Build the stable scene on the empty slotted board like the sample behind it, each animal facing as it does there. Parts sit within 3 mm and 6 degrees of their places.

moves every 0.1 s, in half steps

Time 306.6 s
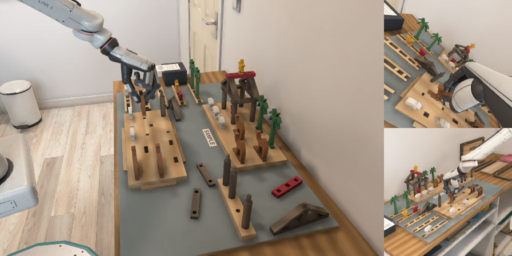C533 R450622485506599484597499525007t521552676i534580678m509581678r486560580l469560572e364505412

R519494393t502514496r500502499
R520494392
R518498395499502497500
R518504391
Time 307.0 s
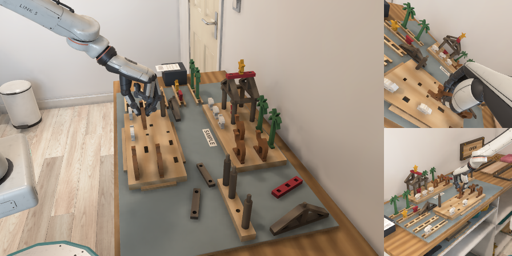C533 R455622462506599485597498525007t522552676i534580678m509581678r486561579l469560572e357503401

R516516403
R515532421498500499500
R509538448
R504536472
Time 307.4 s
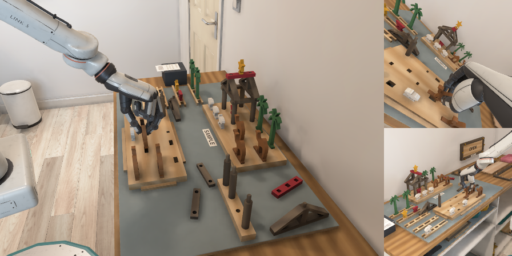C533 R457629447506599485597498525007t522552676i534580678m509581678r486561579l469560572e354503398

R502522492
R501510498
hold
R498498499
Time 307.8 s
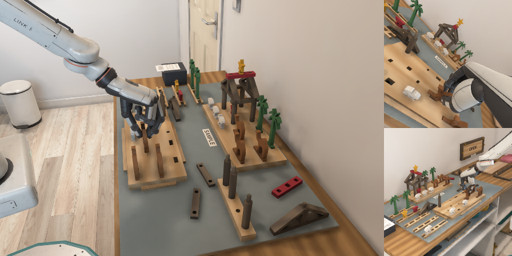C533 R458631446507598484597497525007t522552676i534580678m509581678r486561579l469560572e356503399

hold
hold
R500500500499502502500
R500502500499504502500
